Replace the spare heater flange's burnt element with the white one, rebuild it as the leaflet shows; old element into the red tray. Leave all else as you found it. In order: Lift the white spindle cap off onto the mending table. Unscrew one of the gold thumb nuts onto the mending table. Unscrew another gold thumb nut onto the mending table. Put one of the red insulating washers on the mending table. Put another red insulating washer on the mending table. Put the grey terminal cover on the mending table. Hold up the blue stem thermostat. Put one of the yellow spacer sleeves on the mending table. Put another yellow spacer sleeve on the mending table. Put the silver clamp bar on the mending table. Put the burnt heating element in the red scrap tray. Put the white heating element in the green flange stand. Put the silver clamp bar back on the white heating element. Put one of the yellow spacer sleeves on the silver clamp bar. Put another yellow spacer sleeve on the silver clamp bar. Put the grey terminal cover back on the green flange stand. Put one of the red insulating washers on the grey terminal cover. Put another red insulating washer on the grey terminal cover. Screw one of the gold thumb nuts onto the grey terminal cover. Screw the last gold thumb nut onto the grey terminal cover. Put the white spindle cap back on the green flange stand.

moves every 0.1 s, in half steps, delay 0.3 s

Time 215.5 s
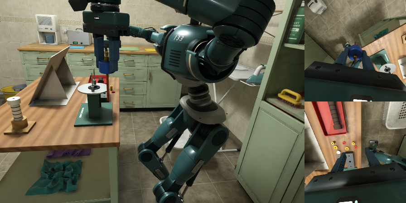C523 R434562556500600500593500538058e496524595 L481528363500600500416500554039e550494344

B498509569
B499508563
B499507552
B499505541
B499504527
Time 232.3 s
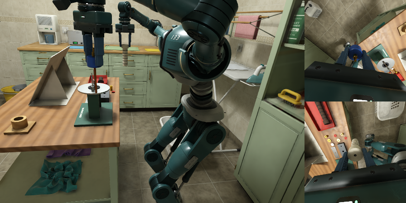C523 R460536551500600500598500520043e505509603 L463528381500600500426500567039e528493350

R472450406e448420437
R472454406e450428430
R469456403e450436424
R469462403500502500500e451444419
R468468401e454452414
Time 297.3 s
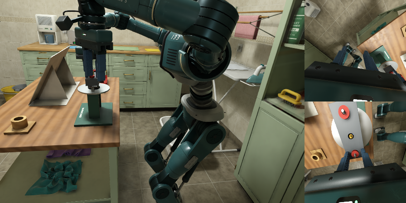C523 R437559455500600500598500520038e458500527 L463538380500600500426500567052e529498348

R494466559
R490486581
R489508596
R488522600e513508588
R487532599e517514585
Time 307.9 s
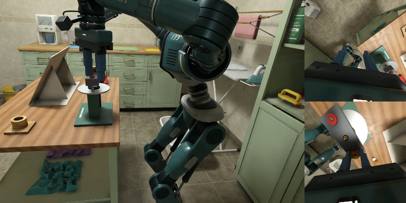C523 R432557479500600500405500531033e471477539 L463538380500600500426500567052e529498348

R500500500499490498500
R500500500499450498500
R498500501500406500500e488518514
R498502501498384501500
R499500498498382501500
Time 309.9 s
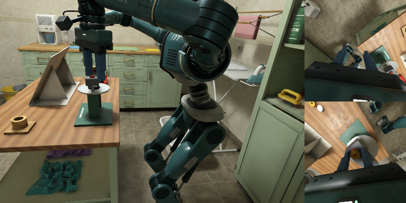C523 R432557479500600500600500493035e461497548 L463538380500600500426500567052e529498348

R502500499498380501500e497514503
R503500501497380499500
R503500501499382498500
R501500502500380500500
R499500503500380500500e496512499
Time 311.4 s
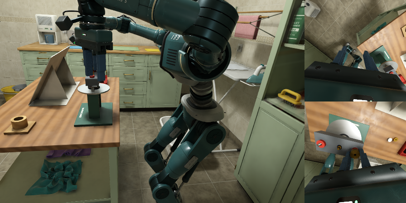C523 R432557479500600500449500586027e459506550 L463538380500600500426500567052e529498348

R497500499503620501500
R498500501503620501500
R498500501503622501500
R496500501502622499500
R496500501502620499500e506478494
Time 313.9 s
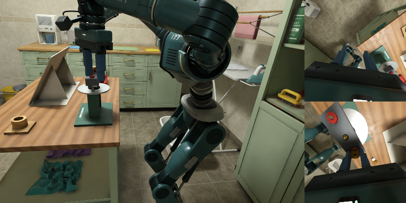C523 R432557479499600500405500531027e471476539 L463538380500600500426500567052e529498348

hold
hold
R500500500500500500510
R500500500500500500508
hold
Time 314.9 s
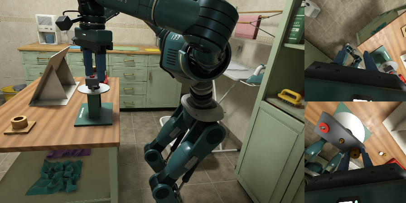C523 R432557479500600500408500539035e471476538 L463538380500600500426500567052e529498348

R498500501498380501500
R500500500498378501500
R500500500500380500500
R497502499500382500500e488524510
R497502499498380501500
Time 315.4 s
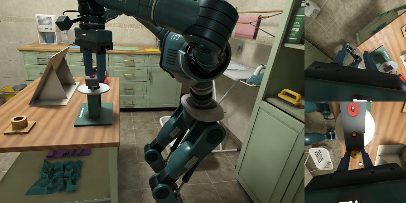C523 R432557479500600500418500443035e467483543 L463538380500600500426500567052e529498348

R499500498498380501500
R499500498500380500500
R499500498500380500500e491520505
R499500498499380498500
R502500499497380499500
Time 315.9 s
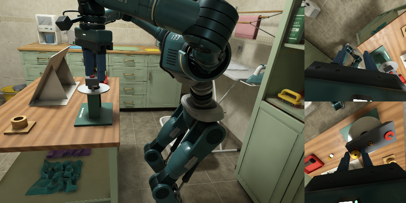C523 R431557479500600500515500401035e463491546 L463538381500600500426500567052e529498348

R502500499498380501500
R502500499498378501500e495516504
R501500497500380500500
R499500498500380500500
R500502500499380498500
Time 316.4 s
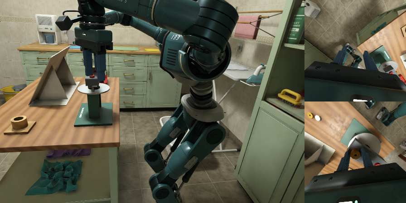C523 R432557479500600500596500471035e461496548 L463538381500600500426500567052e529498348

R503500501497380499500e496514506
R503500501498382501500
R503500501498378501500
R501502502500380500500
R501500502500380500500
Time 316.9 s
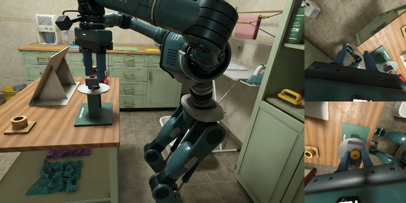C523 R432557479500600500568500573035e460501549 L463538381500600500426500567052e529498348

R500500500499380498500e498510501
R500500500499380498500
R500500500500388500465
R501500502500430500500
R501500502500474500500
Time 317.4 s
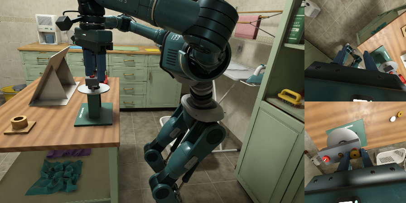C523 R432557479500600500463500593035e459505549 L463538380500600500426500567052e529498348

hold
R500500500500510500500
R500500500500552500500
R500500500500594500500e504484499
R499500498500616500500
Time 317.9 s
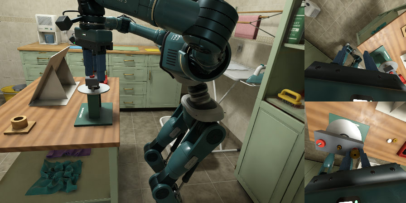C523 R432557479500600500438500579027e458506550 L463538380500600500426500567052e529498348

R499500498503620501500
R500500500503618501500
R498500501502618499500e505480496
R498500501502620499500
R498500501503620501500
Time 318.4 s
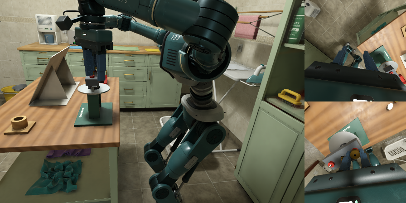C523 R432557479500600500534500594027e459503549 L463538381500600500426500567052e529498348

R498500501502620499500
R498500501502620499500
R499500503502618499500e506478492
R499500503504622499500
R499500503504620499500
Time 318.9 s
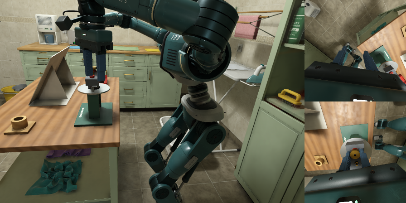C523 R432557478500600499599500512027e461499549 L463538380500600500426500567052e529498348

R499500504502618499500
R499500504502618499500e509476495
R499500504502622499500
R501500504502622499500
R501500504502620499500
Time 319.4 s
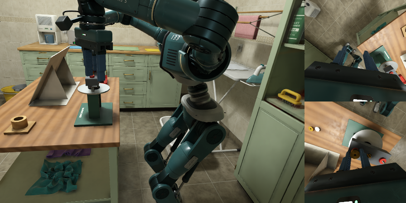C523 R431557479500600500554500416027e462493547 L463538380500600500426500567052e529498348

R501500504502618499500e513472488
R501500504502620499500
R503500503504620499500
R503500503504620499500
R503500503504620499500
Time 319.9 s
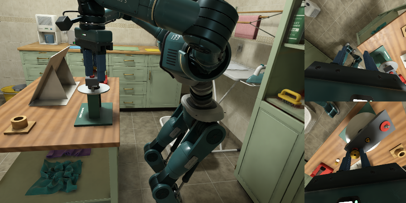C523 R431557479500600499447499415027e466486545 L463538380500600500426500567052e529498348

R503500501504618499500
R503500501502622499500e519466473
R503500501502614499500
R503500501501570497500e514478479
R501500502499524498500
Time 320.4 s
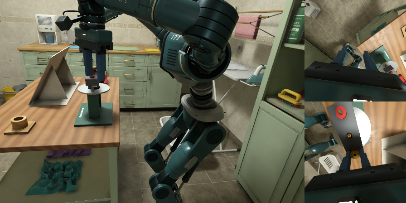C523 R432557479499600500401499511027e470478540 L463538380500600500426500567052e529498348

R500500500500504500500
hold
hold
R501500502500500500510
R501500502500500500508
hold
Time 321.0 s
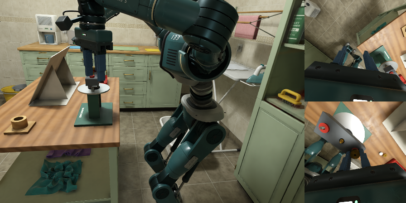C523 R432557479500600500409500541027e472475537 L463538380500600500426500567052e529498348

hold
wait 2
R499500498500492500500
R499500498500450500500
R500500500499406498500
R498500501499384498500
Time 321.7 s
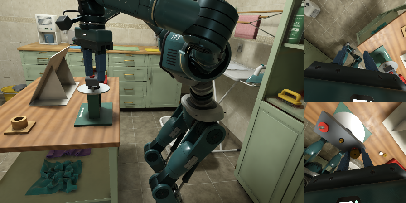C523 R432557479500600500408500539035e472476538 L463538380500600500426500567052e529498348

R498500501498380501500
R498500501498380501500
R500500500500380500500
R499500498500378500500
R499500498498382501500e490520509
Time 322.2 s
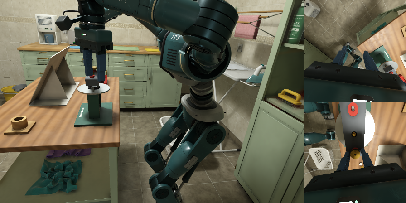C523 R432557480500600500417500443035e467483543 L463538380500600500426500567052e529498348

R499500498498380501500
R499500498500380500500
R499500498500382500500
R499502498499380498500
R500502500499380498500e491522505
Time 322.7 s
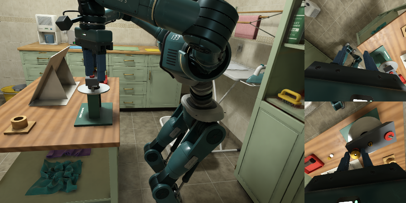C523 R432557479500600500516500401035e464490546 L463538380500600500426500567052e529498348

R500500500498380501500
R502498499498380501500
R502500499499380498500e495516504
R501502497499380498500
R501502497498382501500
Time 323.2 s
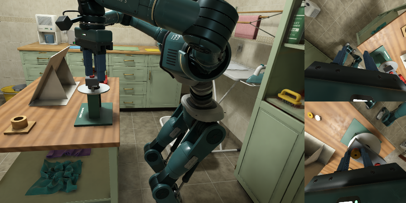C523 R432557479500600500596500471035e461497548 L463538380500600500426500567052e529498348

R502500499498382501500
R503500501500380500500e497512503
R501500502500380500500
R501500502499382498500
R501500502499380498500
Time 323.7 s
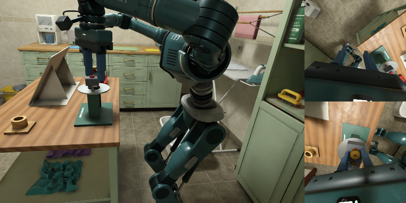C523 R432557479500600500567500574035e460501549 L463538381500600500426500567052e529498348

R501500502498382501500e497512503
R501500502498380501500
R500500500500390500465
R500500500500430500500
R500500500500476500500
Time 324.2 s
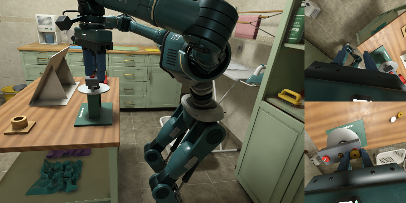C523 R432557479500600500463500593035e459505550 L463538380500600500426500567052e529498348

hold
R500500500500508500500
R500500500500550500500
R500500500502594499500e503484497
R499500498502616499500
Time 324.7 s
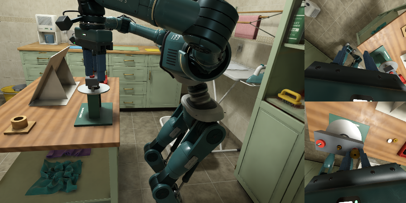C523 R432557479500600500438500579027e458507550 L463538380500600500426500567052e529498348

R499500498502620499500
R497500499503620501500
R498500501503620501500e505480496
R498500501502620499500
R498500501502620499500
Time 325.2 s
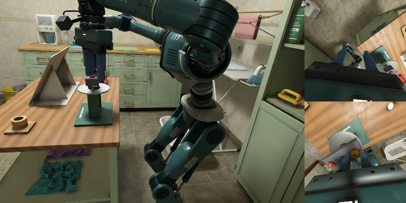C523 R432557479500600500533500594027e459503549 L463538381500600500426500567052e529498348

R498500501502620499500e506478494
R499500503504622499500
R499500503504620499500
R499500503502620499500
R499500503502620499500
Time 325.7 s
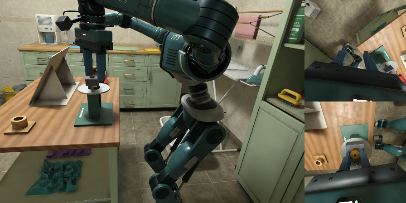C523 R432557478500600499599500511027e461498548 L463538380500600500426500567052e529498348

R499500504502620499500e508476493
R499500504502620499500
R499500504502620499500
R501500504502620499500
R501500504502620499500e512472490
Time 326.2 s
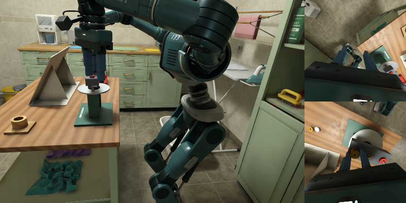C523 R431557479500600499553500415027e463493547 L463538380500600500426500567052e529498348

R501500504502620499500
R503500503502620499500
R503500503501620497500
R503500503503620497500e515470481
R503500501504620499500
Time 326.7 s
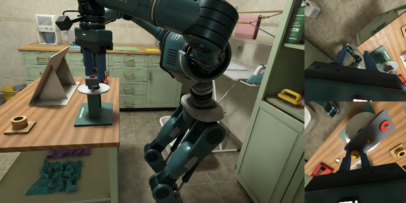C523 R431557479499600499447499415027e465486545 L463538380500600500426500567052e529498348

R503500501504620499500
R503500501502618499500
R503500501502612499500e519470475
R502500499501570497500
R500500500499526498500
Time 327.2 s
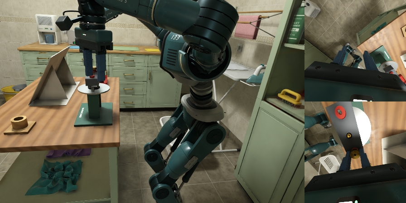C523 R432557479499600500401499511027e470478540 L463538380500600500426500567052e529498348

R500500500500504500500
hold
R500500500500500500510
R500500500500500500508
hold
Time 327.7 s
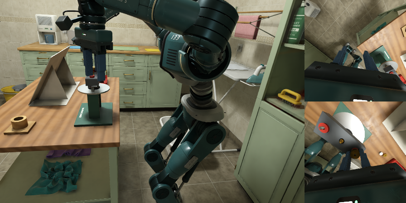C523 R432557479500600500409500541027e471476538 L463538380500600500426500567052e529498348

hold
R500500500500490500500
R500500500500450500500
R500500500499406498500
R498500501499384498500
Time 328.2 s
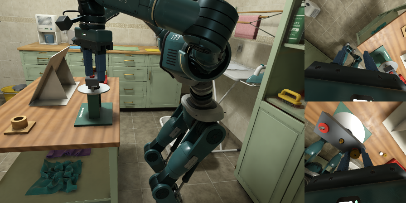C523 R432557479500600500408500539035e471476538 L463538380500600500426500567052e529498348

R498500501498380501500e485526519
R498500501498382501500
R500500500500380500500
R497502499500382500500
R497502499498382501500
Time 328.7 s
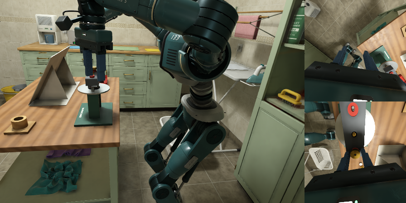C523 R432557480500600500418500442035e467483543 L463538380500600500426500567052e529498348

R499500498497380499500e490522509
R501500497499378498500
R499500498500380500500
R500500500498380501500
R502500499498380501500
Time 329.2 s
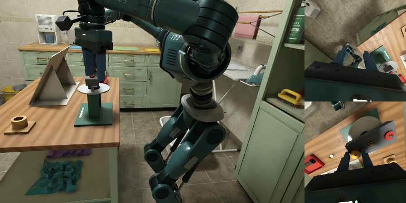C523 R431557479500600500516500401035e464490546 L463538380500600500426500567052e529498348

R501500497498380501500e493516504
R501500497499380498500
R502500499499380498500
R500500500498382501500
R502500499498382501500e495516504
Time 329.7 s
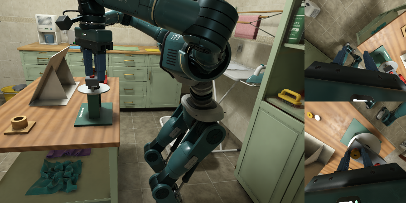C523 R432557479500600500596500471035e461496548 L463538380500600500426500567052e529498348

R502500499500380500500
R503500501500380500500
R501502502499380498500e497514503
R501502502499380498500
R500500500498380501500
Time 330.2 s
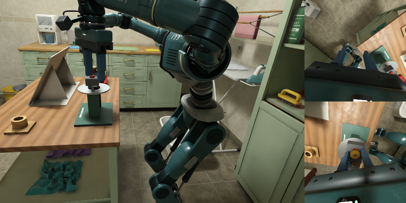C523 R432557479500600500568500573035e460501549 L463538380500600500426500567052e529498348

R501500502498380501500
R501500502500378500500e498508501
R500500500500388500487
R500498500500432500500
R501500502500474500500
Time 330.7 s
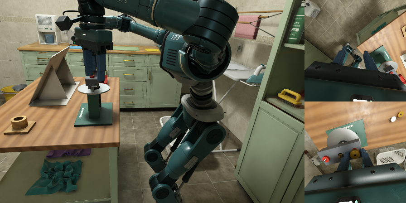C523 R432558479500600500463500593035e459505550 L463538381500600500426500567052e529498348

R500500500
R500500500500508500500
R500500500500550500500
R500500500502594499500
R499500498502616499500
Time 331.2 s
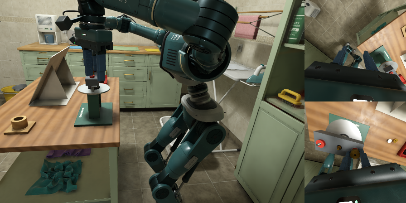C523 R432557479500600500438500578027e459506550 L463538380500600500426500567052e529498348

R499500498500622500500e503484497
R499500498501620502500
R498500501503618501500
R498500501502620499500e505480496
R498500501502620499500
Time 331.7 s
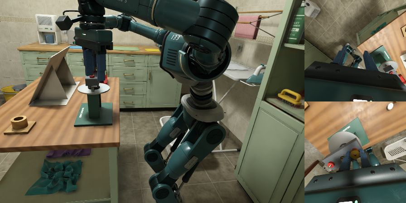C523 R432557479500600500533500594027e459503549 L463538380500600500426500567052e529498348

R498500501502622499500
R498500501502620499500
R499500503502618499500e506478494
R499500503502618499500
R499500503502620499500
